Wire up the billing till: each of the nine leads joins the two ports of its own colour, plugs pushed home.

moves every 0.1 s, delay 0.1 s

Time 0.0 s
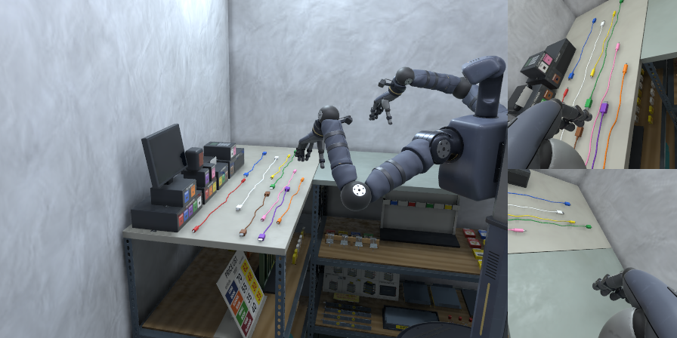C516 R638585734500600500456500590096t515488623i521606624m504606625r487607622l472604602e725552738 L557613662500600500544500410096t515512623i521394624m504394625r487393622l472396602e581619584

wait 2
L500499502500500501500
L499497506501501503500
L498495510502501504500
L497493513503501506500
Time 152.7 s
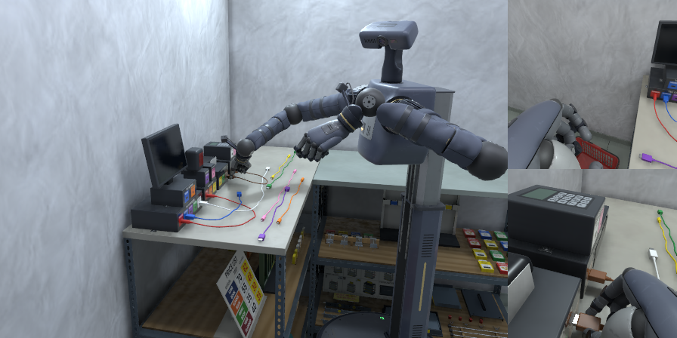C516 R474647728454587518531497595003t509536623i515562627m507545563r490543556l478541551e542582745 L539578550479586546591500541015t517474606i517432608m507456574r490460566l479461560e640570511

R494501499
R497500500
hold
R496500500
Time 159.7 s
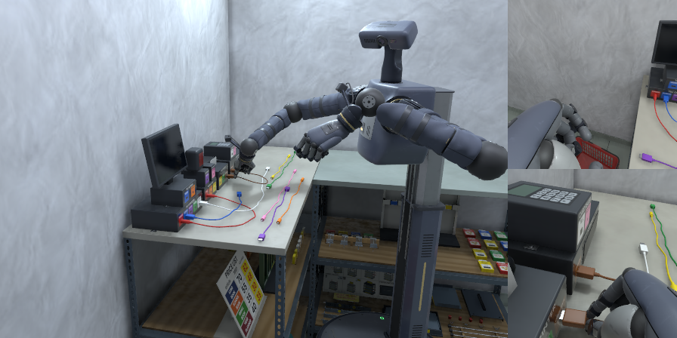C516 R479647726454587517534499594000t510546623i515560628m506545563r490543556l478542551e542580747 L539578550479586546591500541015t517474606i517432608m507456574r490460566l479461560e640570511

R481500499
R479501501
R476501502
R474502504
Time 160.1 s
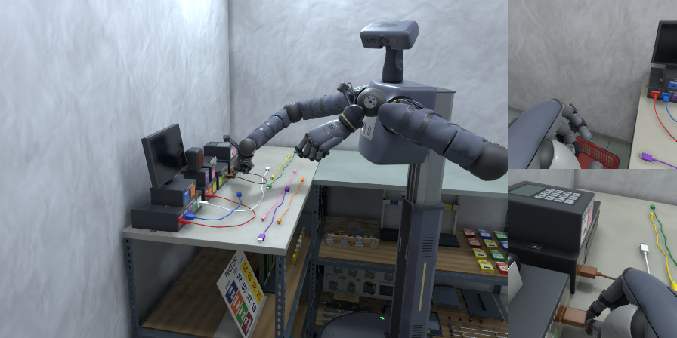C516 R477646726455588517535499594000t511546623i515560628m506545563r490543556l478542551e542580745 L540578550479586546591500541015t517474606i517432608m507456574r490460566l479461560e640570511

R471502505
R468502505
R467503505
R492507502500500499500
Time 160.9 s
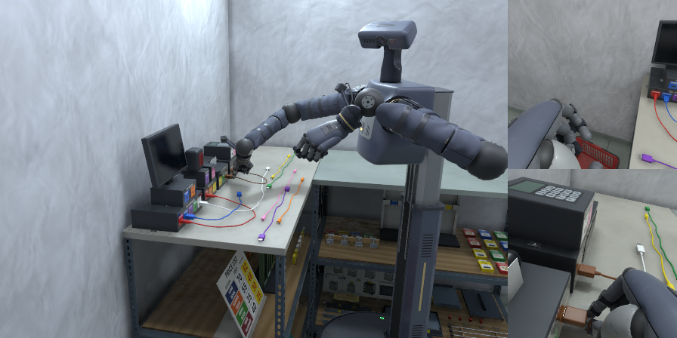C516 R477647726459589519537497593000t512547623i515561628m506545563r490543556l478542551e541580744 L539578550479586546591500541015t517474606i517432608m507456574r490460566l479461560e640570511

Rt505518492i506468487r500499500
R490506502t505512495i505473490m500500502r500499501l501499501
R491505502t504496500i502490496m500501504r500497503l501497503
R495502501t503480502i500506498m500499505r500497506l501498506
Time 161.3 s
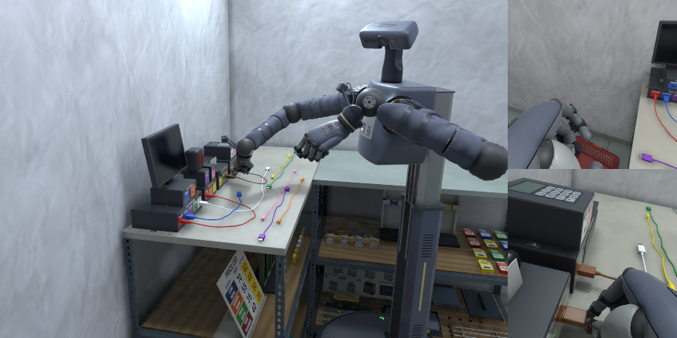C516 R478647726458589519536498593000t512546623i515560628m506545564r490542557l478541551e541580744 L540578550479586546591500541015t517474606i517432608m507456574r490460566l479461560e640570511

R499498500t503477502i500510498m500499508r500499506
R508492498499496500500t503476501i500512498r500500504l500500503
R520487497500492500500t501488500i500510499m500499504r500500502l500500502
R530489497500487501500t500497500i500504500m500500502r500500502l500500502
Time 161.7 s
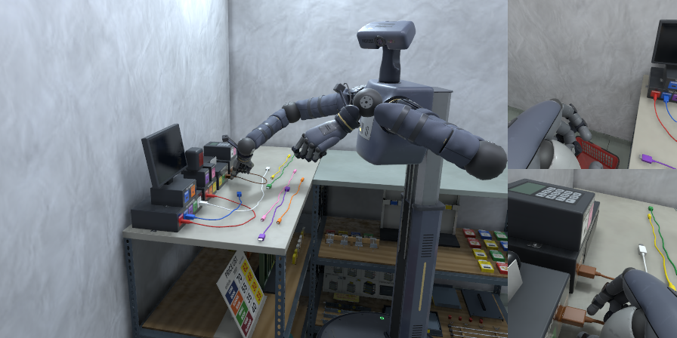C516 R480645725457589516532498595019t515523624i515570625m506544573r490540563l479540557e544578749 L538579550479586546591500541015t517474606i517432608m507456574r490460566l479461560e640570511

R534495498500484501500t500502500i500499500r500500502
R526499500500482501500r500500502
R511501502500481500500i500498500r500500502l500500501
R493500505500481500500
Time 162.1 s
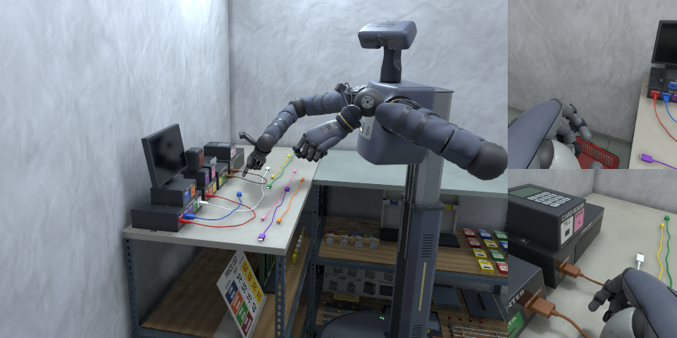C516 R491642724453588507511498599020t515523624i515571625m506544574r490540565l478540559e551575758 L539578550479586546591500541015t517474606i517432608m507456574r490460566l479461560e640570511

R479499507500481501500
R470498509499482501500
R466498511499482500500
R469498510500481501500
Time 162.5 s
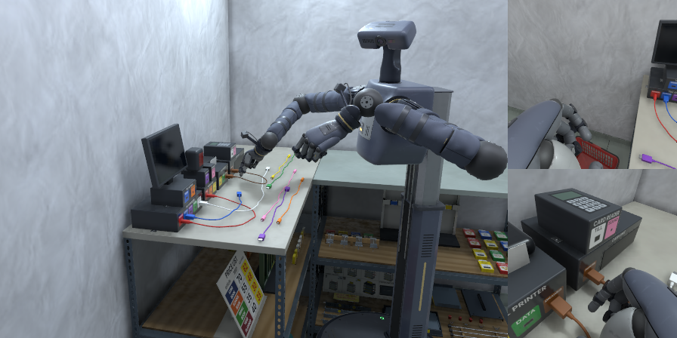C516 R482642727453588491479499598019t516523624i515571625m506544574r490540566l478540559e557571765 L538578550479586546591500541015t517474606i517432608m507456574r490460566l479461560e640570511

R478497508500481501500
R491497506499481501500
R503498504499482501500
R513498501499481501500
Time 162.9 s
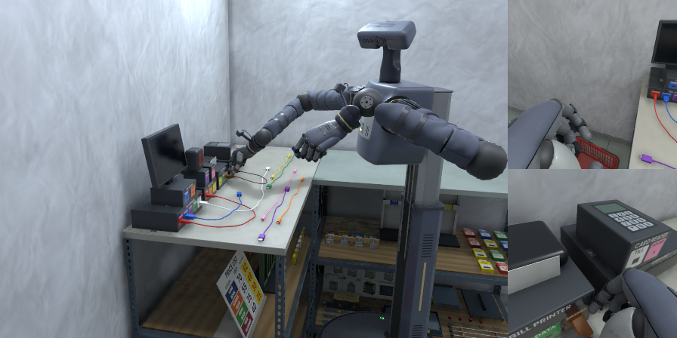C516 R475641730457587477452499588018t516523624i515568625m506544574r490540566l478540559e563569770 L538578550479586546591500541015t517474606i517432608m507456574r490460566l479461560e640570511

R525499498499481501500i500502501
R533499497499481501500 L500500499
R538499497500481500500 L501500500
R539499497500482500500i500499500
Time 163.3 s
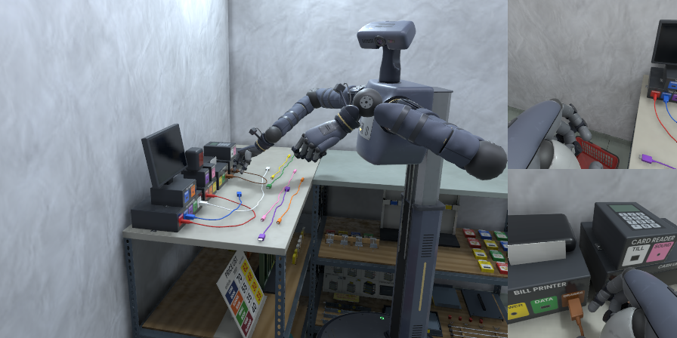C516 R485641729464587466431499572019t516523624i515571626m506544574r490540566l478540559e574567777 L538579550479586546591500541015t517474606i517432608m507456574r490460566l479461560e640570511

R537500497499482500500
R536500496499481500500
R537499496499481500500
R537499496499481500500
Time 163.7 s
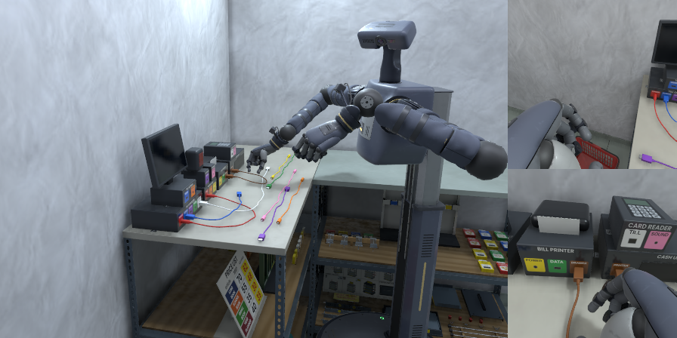C516 R502640727474587457413499550019t516523624i515571626m506544574r490540566l478540560e591564782 L538579550479586546591500541015t517474606i517432608m507456574r490460566l479461560e640570511

R537500496499481500500
R526500497499487500500
hold
hold
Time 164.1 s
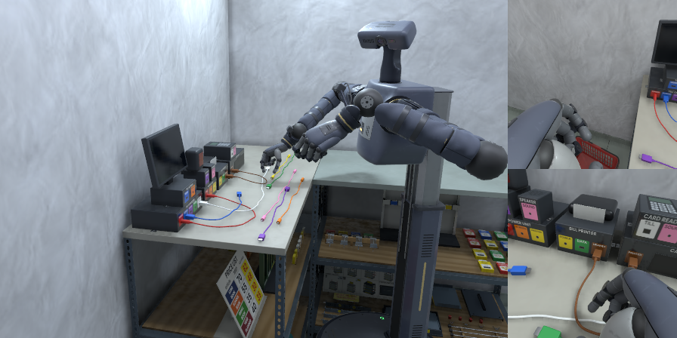C516 R518640725486586451403499526019t516523624i515571626m506544574r490540566l478540559e604560785 L539578550479586546591500541015t517474606i517432608m507456574r490460566l479461560e640570511

hold
R500500500
hold
hold
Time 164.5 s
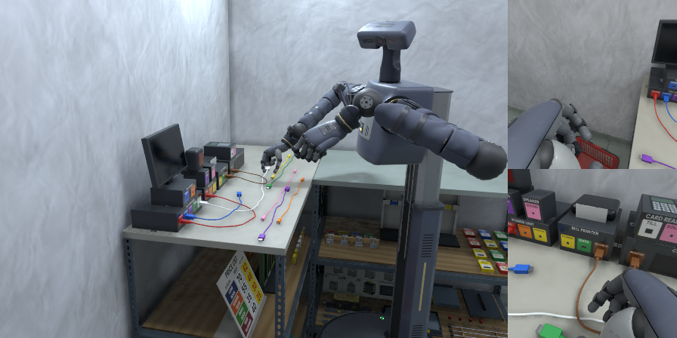C516 R517640725486586451403499526019t516523624i515571626m506544574r490540566l478540559e604560785 L538579550479586546591500541015t517474606i517432608m507456574r490460566l479461560e640570511

hold
hold
Re497496500 Le500500499
hold
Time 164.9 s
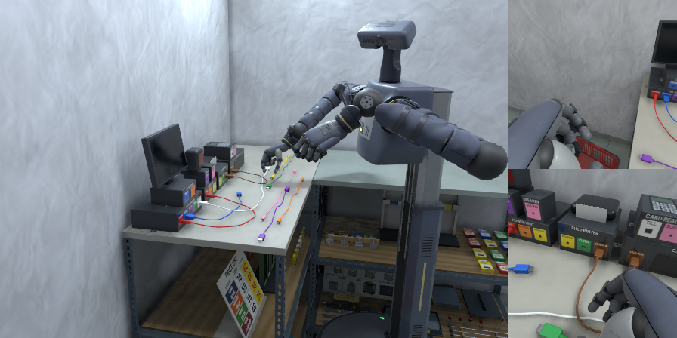C516 R518640725486586451403499526019t516523624i515571626m506544574r490540566l478540559e604560785 L538579550479586546591500541015t517474606i517432608m507456574r490460566l479461560e640570511

hold
Re497497500 Le500500499
hold
hold
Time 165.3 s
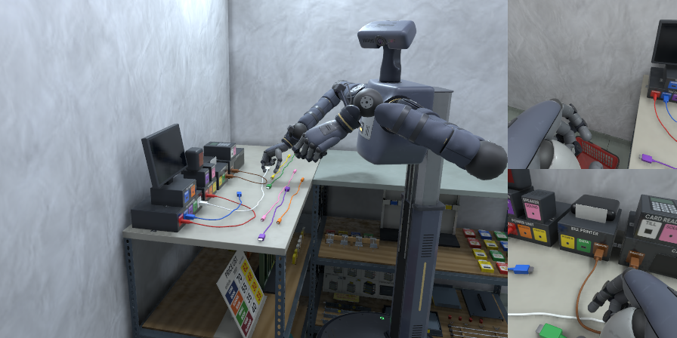C516 R518640725486586451403499526019t516523624i515571626m506544574r490540566l478540559e603559784 L538579550479586546591500541015t517474606i517432608m507456574r490460566l479461560e640570511

Re497497500 Le500500499
hold
hold
R499501498e496498500 Le500500499
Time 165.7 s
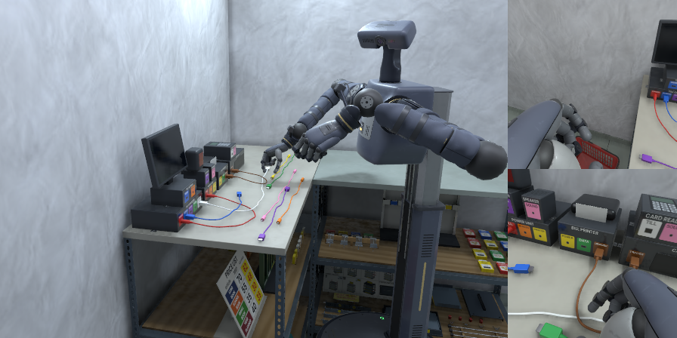C516 R518640725486586451403500526019t516523624i515571626m506544574r490540566l478540560e602558784 L538579550479586546591500541015t517474606i517432608m507456574r490460566l479461560e640570511

R500503496
R501504494
R499503494
R500503495
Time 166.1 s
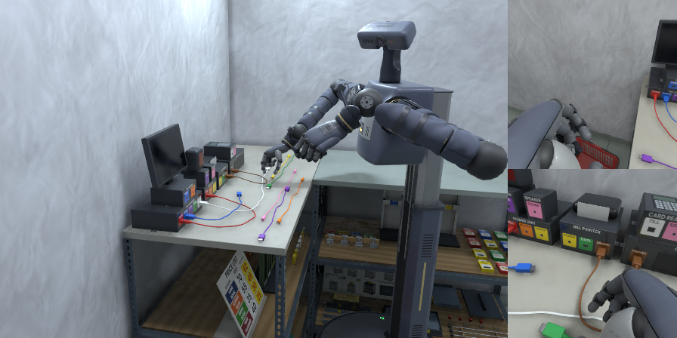C516 R518641723486586451403499526019t516523624i515571626m506544574r490540566l478540559e601558784 L538579550479586546591500541015t517474606i517432608m507456574r490460566l479461560e640570511

R500503495500500499500
R500504495
R499504494
R499504493501499500500
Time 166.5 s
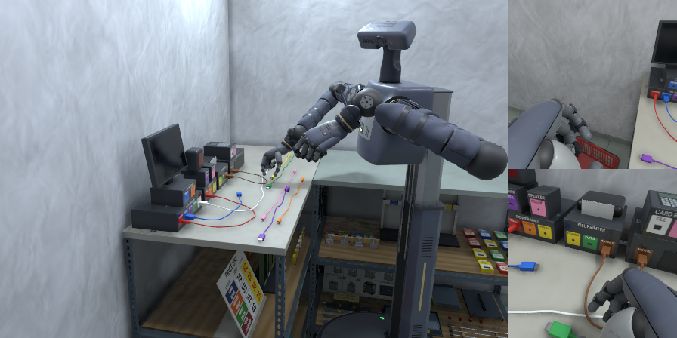C516 R517643721487586451403500526019t516523624i515571626m506544574r490540566l478540560e600561784 L538579550479586546591500541015t517474606i517432608m507456574r490460566l479461560e640570511

R500503494
R501504495500500500500
R500511490500501500500
R499519484e503540496
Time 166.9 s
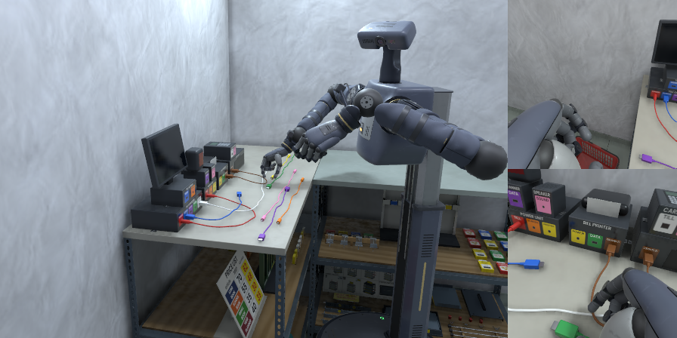C516 R517644718487587451403500525019t516523624i515571626m506544574r490540566l478540559e598564784 L538579550479586546591500541015t517474606i517432608m507456574r490460566l479461560e640570511

R499520486e508544494
R500519493500501500500e512538494
R501512499
hold
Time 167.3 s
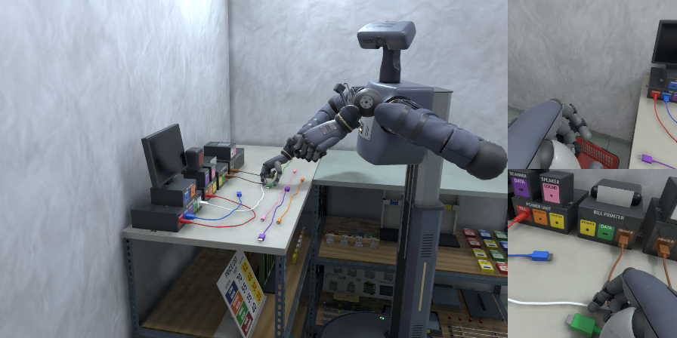C516 R517652713488587452403500526019t516523624i515571626m506544574r490540566l478540559e600578782 L538579550479586546591500541015t517474606i517432608m507456574r490460566l479461560e640569511

Rt499500500
hold
Rt499503500i499496499
Rt499504500i499494500
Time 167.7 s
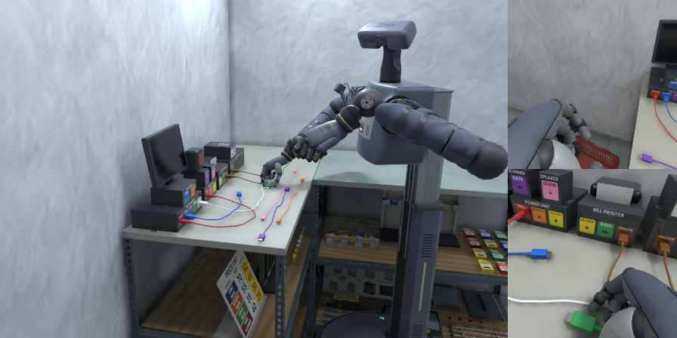C516 R517652713487587452403500526019t516523624i516571626m506544574r490540566l478540560e600580782 L538579550479586546591500541015t517474606i517432608m507456574r490460566l479461560e640569511

L500499500
Rt499505500i500495500
Rt500504500i501493500
Rt500504500i501493499
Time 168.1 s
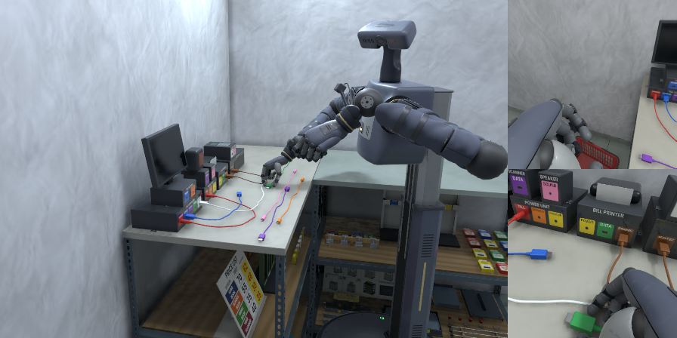C516 R517652713487587452403500526013t515527624i515566626m506544574r490540566l478540559e600579782 L538578550479586546591500541015t517474606i517432608m507456574r490460566l479461560e640569511

Rt500504500i501493500
Rt499505500i500494500
Rt500504499i501495499r500500499
Rt500510497i501490496m500500497r500500497l501500498
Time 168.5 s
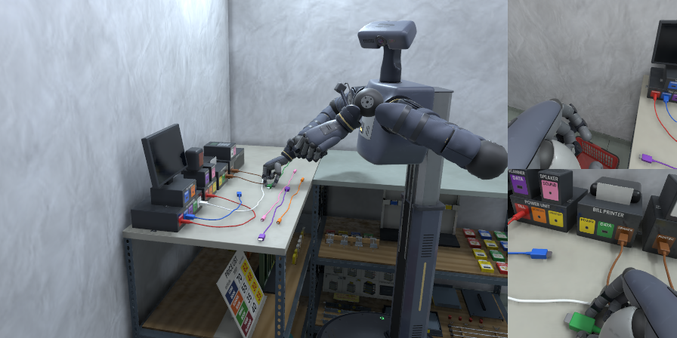C516 R517652713487587452403500526008t516529625i516560626m506544574r490540566l478540560e600579782 L539578550479586546591500541015t517474606i517432608m507456574r490460566l479461560e640569511

R500501500t501515495i503486494
R500497500i502487495m500500497r500500497l501500497
R499491499t500516495i502486495m500500497r500500497
R499479499t500511497i501490497m500500497r500500497l501500498
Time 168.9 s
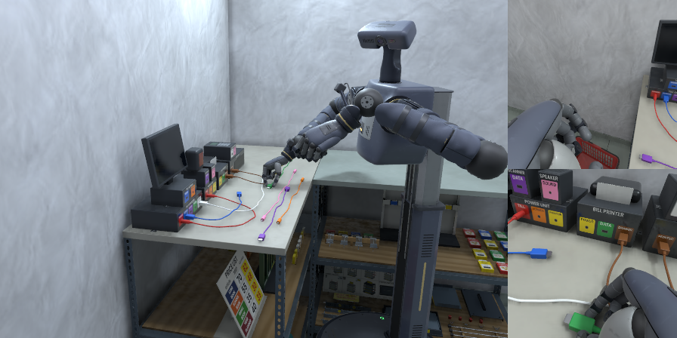C516 R517652713487587452403500526006t516530624i516559625m506544571r490540563l479540557e600579782 L538578550479586546591500541015t517474606i517432608m507456574r490460566l479461560e640569511

R500468500t500507498i501493498m500500497r500500497l500500498
R501464500m500500497r500500497l500500498
R500464500m500500497r500501498l500500498
R500477500t501508498m500500497l500501498
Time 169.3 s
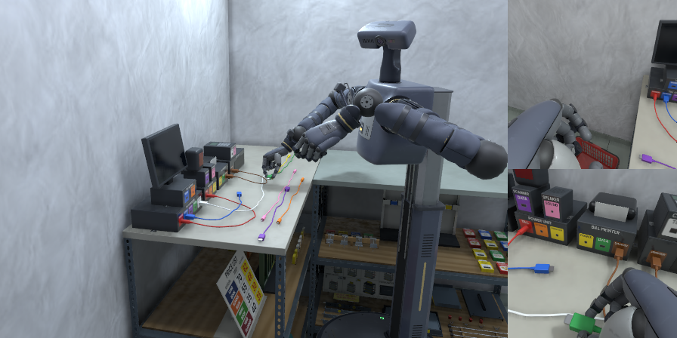C516 R517640713487587452403500526007t515530624i516560626m507544568r490540560l479540555e599568784 L538578550479586546591500541015t517474606i517432608m507456574r490460566l479461560e640569511

hold
R500500500r499501499
hold
R500500500
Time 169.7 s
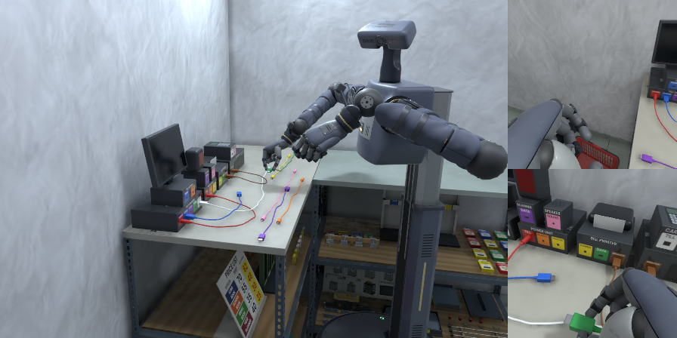C516 R517634713487587452403500526007t515530624i516560626m507544565r490541558l479541553e598562784 L538578550479586546591500541015t517474606i517432608m507456574r490460566l479461560e640569511

Rr500501500
B499500502
B499500509
R500500500 L501500500 B500500522
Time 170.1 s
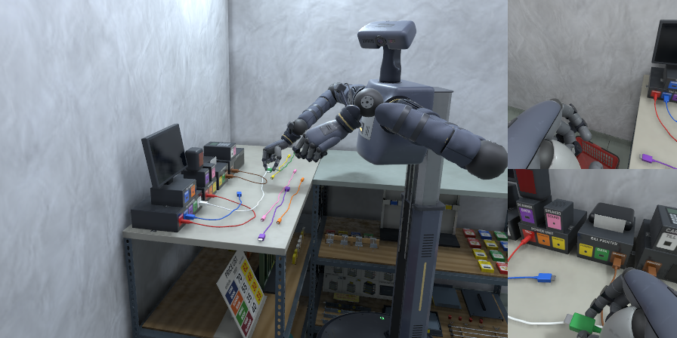C516 R517634713488587452403500525007t515530624i516560626m507544565r490542558l478541553e598562784 L539578550479586546591500542015t517474606i517432608m507456574r490460566l479461560e641569511

R500500499 L501500499 B500500535
R499500498 B500500546
L501500498 B500500555
R500499499 B500500562
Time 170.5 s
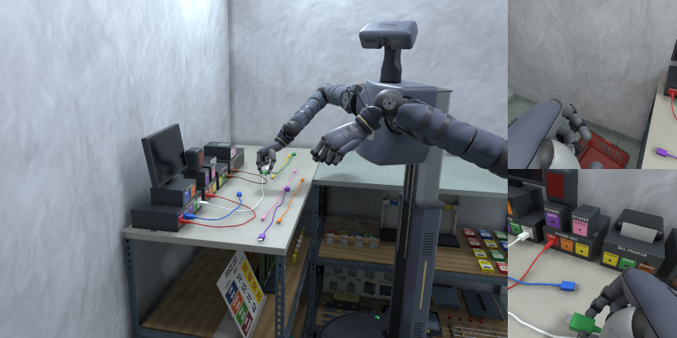C516 R510634698493587450401500514007t515530624i516560626m507544565r490542558l478541553e585563780 L551578540474586543585500552015t517474606i517432608m507456574r490460566l479461560e654569513

B500500568
L501500500 B500500572
B500500575
R500500499500499500500 B500500575
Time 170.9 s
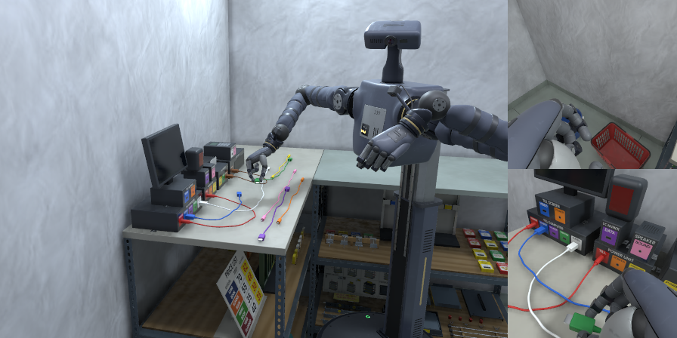C516 R502634671504587450400500493007t515530624i516560626m507544565r490542558l478541553e559563768 L576578525465586536572500569015t517474606i517432608m507456574r490460566l479461560e682570521

Rt502508498i501493498 B500500573
B500500569
R500500501 B500500563
B500500555
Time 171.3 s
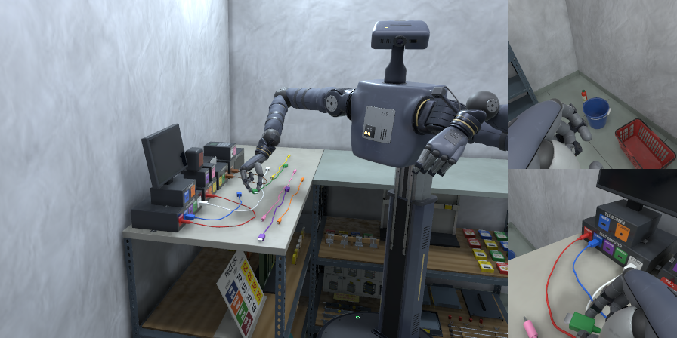C516 R500634642515587452405500470007t516530624i516560626m507544565r490542558l478541553e534563748 L605578516458586528555500583015t517474606i517432608m507456574r490460566l479461560e709570535

R500500501 B500500546
L499500500 B500500536
R500500501 B500500524
R499500501500501500500 L499500501 B500500512
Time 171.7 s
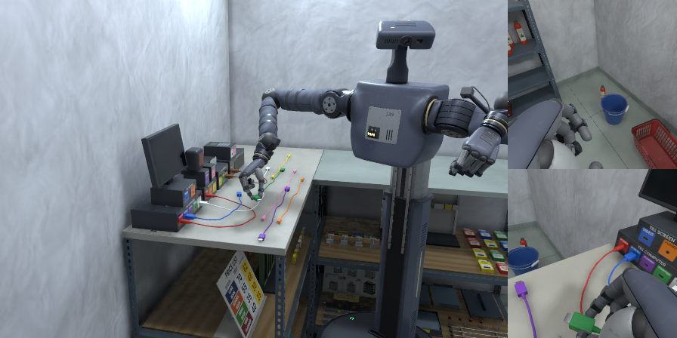C516 R502634625521587455409500458007t516530624i516560626m507544565r490542558l478541553e520563733 L622578513455586522544500590015t517474606i517432608m507456574r490460566l479461560e725570548

R499500502 L498500501
hold
hold
hold
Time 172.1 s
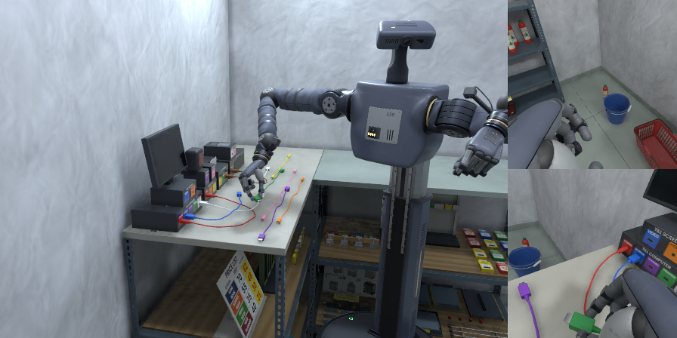C516 R502634624522587455410500457007t516530624i516560626m507544565r490542558l478541553e518562730 L624579513454586522543500590015t517474606i517432608m507456574r490460566l479461560e727569550

R500499500500501500500
R496496501500508500500
R491493502500515500500
R490491502500519501500
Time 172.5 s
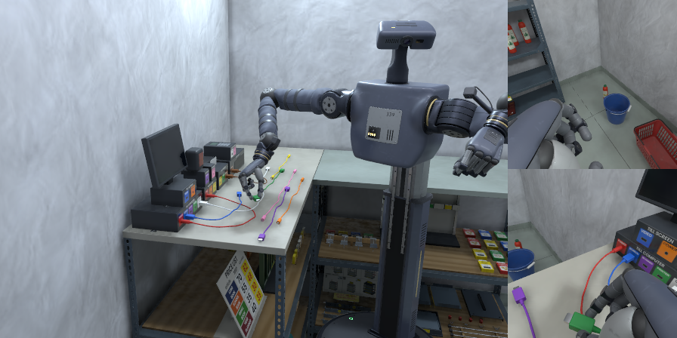C516 R500633624518587453406500465007t516530624i516560626m507544565r490542558l478541553e518562731 L624579513454586522543500590015t517474606i517432608m507456574r490460566l479461560e727569550

R490491503500519501500
R490492502500519500500t500508498i501492498
R490492502501519500500i501493498r500500499
R490493502501519500500i501492497
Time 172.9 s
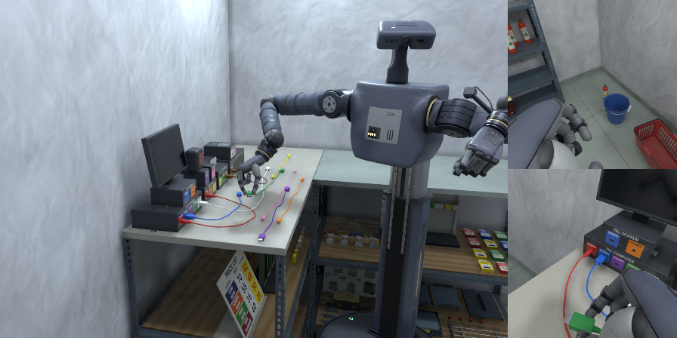C516 R495629625503587450400500494007t516530624i516560626m507544565r490542558l478541553e518569730 L624579513454586522543500590015t517474606i517432608m507456574r490460566l479461560e727569549

R490493502500519501500
R490495501500519501500t501510498i502491497l500501499
R490497501501518500500t501511497i502489497m500501499r500501499
R490498501501518500500t501513497i502488497m500501498
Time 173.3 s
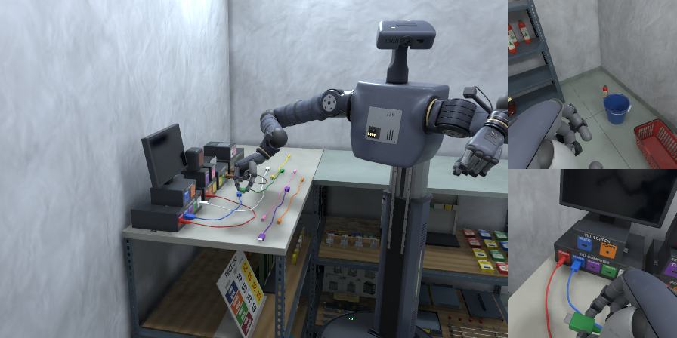C516 R490626626488587452403499523007t516530624i516560625m507544565r490542557l478541552e518584725 L623578513454586522543500590015t517474606i517432608m507456574r490460566l479461560e727569549

R491500501501519501500t501511497i501489496r500501499l500500499
R491502501501519501500t501509498i501490497e492516476
R491503501500519500500t501510497i502489496r500500499e487502477
R491504501500519500500t501509498i502491497e487500477
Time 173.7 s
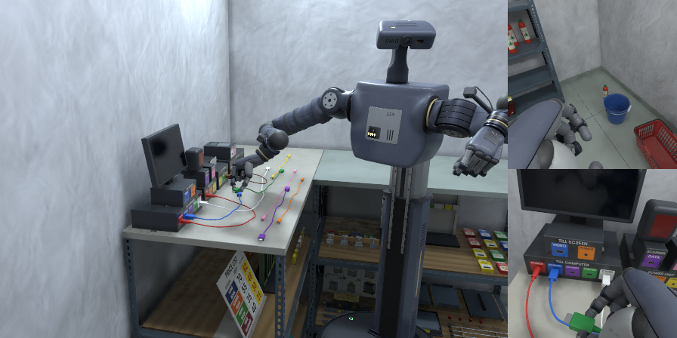C516 R485626626473587459415499553007t516530624i516560626m507545563r490543556l478542551e515595712 L623578513454586522543500590015t517474606i517432608m507456574r490460566l479461560e727569550

R491507501501519500500t500507498i501493498e489504476
R491508501501519500500m500499501r500500501l501500501e491506476
R492509501500518500500t501507498e493505477
R493509500500516500500m500499502r500499501e490496480
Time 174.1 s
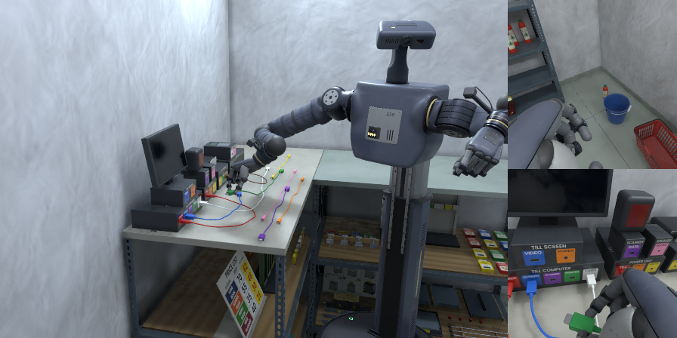C516 R481629627464587467431498573007t515530624i516560626m507545563r490543557l478541551e512597704 L623579513454586522543500590015t517474606i517432608m507456574r490460566l479461560e727569550

R494509499500515500500e483479480
R494509500501515500500e479468479
R492510501501517500500t501509498i501491497e480467477
R491511501500518500500t501510498i502489497m500501499r500501500e485474475
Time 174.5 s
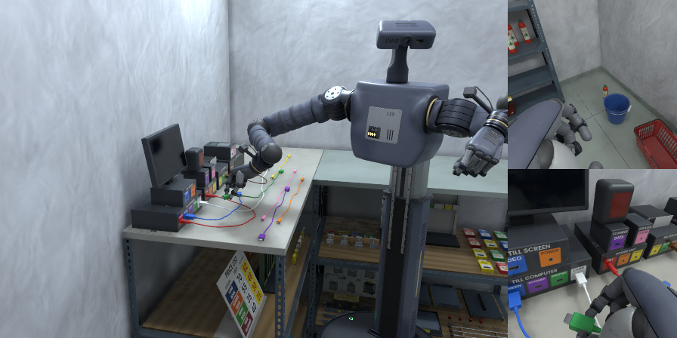C516 R478634627456587478451498587007t516530624i516560626m507544565r490542557l478541552e505589695 L623579513454586522543500590015t517474606i517432608m507456574r490460566l479461560e727569550

R491510501500519500500t501511497i502488496r500501499e490483475
R492510501501519499500t501513497i502487496m500501498l500500499e493488476
R491510501501518499500t501509498i501491497e495492477
R490510500500518500500t501507498i501493498e497496478
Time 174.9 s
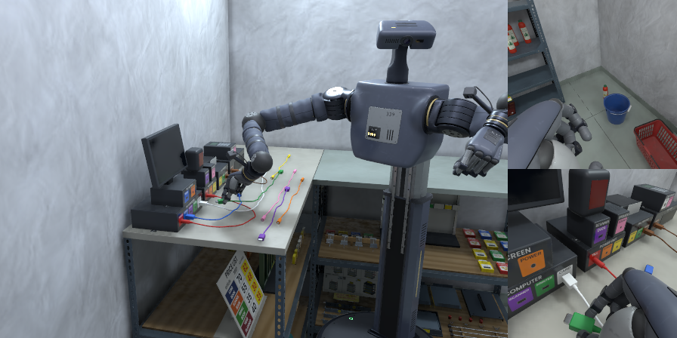C516 R473638628452587492478497597007t515531624i516559626m507545563r490543557l478541551e500581684 L623578513454586522543500590015t517474606i517432608m507456574r490460566l479461560e727569550

R490510500500519500500m500499501l500500501e498498479
R490510501500519500500r500500501e499499479
R489508501500518500500m500499502e500501481
R487508502500518499500e500498481
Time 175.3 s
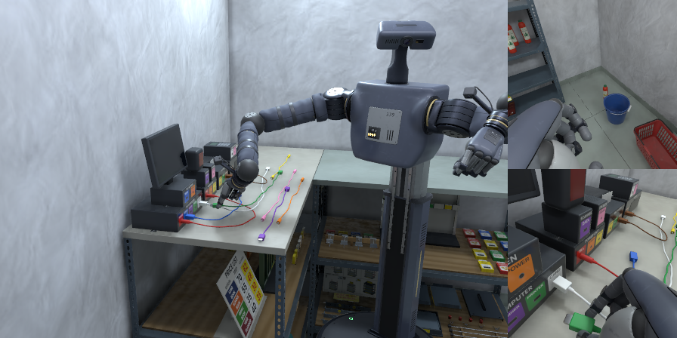C516 R468643629451587508510497599007t515530624i516560626m507544564r490543557l478541552e499580673 L623579513454586522543500590015t517474606i517432608m507456574r490460566l479461560e727569549

R482508503500518499500e500496479
R479507504500514500500e500496481
R479505505500507500500e500494489
R482502504e499493492
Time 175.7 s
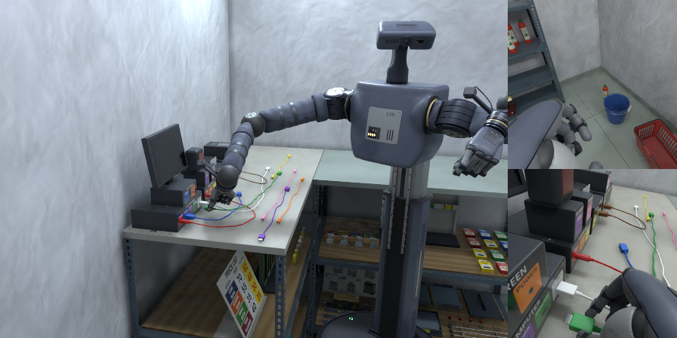C516 R459647631455587518530496595007t515530624i516560626m507544565r490543557l478541552e499578665 L623579513454586522543500590015t517474606i517432608m507456574r490460566l479461560e727569549

R490500503
hold
hold
hold
